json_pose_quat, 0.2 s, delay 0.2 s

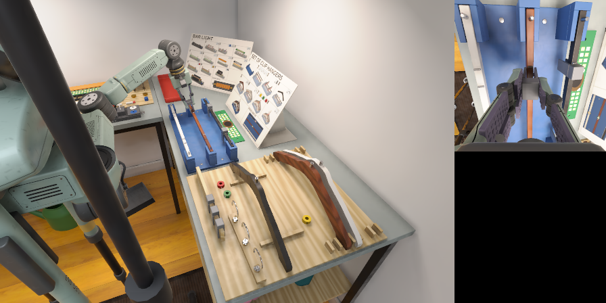R 586 523 125, 20 -1 -98, 98 -4 20, 21. Base. Camera 376 -520 681, 27 73 -63, 93 -37 -3
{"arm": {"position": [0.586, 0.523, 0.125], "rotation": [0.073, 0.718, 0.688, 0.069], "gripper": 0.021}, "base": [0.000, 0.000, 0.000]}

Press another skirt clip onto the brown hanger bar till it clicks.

{"arm": {"position": [0.594, 0.522, 0.117], "rotation": [0.020, 0.724, 0.689, 0.022], "gripper": 0.000}}
